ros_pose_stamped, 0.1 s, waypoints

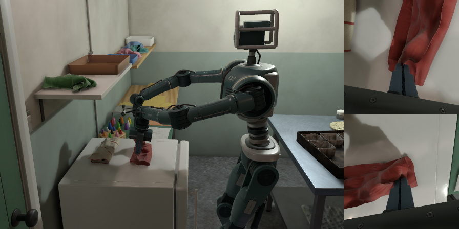R 581 -130 69, -7 0 -100, 9 -100 -1, 1. L 566 61 63, 17 0 -99, -98 -8 -17, 2. Base. Camera 291 1581 773, 6 -95 -32, -100 -7 0
right_pose: {position: {x: 0.5815, y: -0.1300, z: 0.0689}, orientation: {x: -0.998, y: -0.046, z: 0.036, w: 0.003}}
right_gripper: {position: 0.0013}
left_pose: {position: {x: 0.5658, y: 0.0612, z: 0.0631}, orientation: {x: -0.732, y: 0.676, z: -0.064, w: 0.058}}
left_gripper: {position: 0.0022}
base: {forward: 0.0000, left: 0.0000, turn_left: 0.000}

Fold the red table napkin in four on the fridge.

right_pose: {position: {x: 0.5665, y: -0.1310, z: 0.0889}, orientation: {x: -0.998, y: -0.046, z: 0.038, w: 0.002}}
right_gripper: {position: 0.0000}
left_pose: {position: {x: 0.5508, y: 0.0602, z: 0.0781}, orientation: {x: -0.732, y: 0.676, z: -0.063, w: 0.058}}
left_gripper: {position: 0.0000}
